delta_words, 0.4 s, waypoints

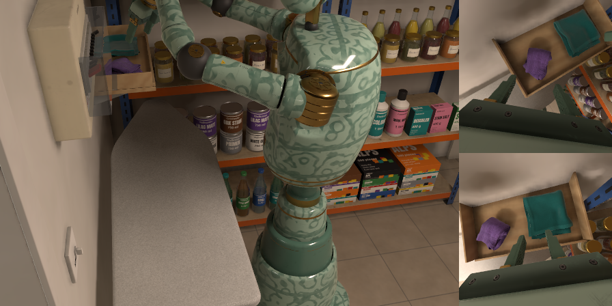R -327 550 1595, -46 88 -10, -21 1 98, 40. L -271 542 1370, -41 88 23, 51 1 86, 76. Base. Camera 1893, 0 58 81, 100 -1 0

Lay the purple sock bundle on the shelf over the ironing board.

done
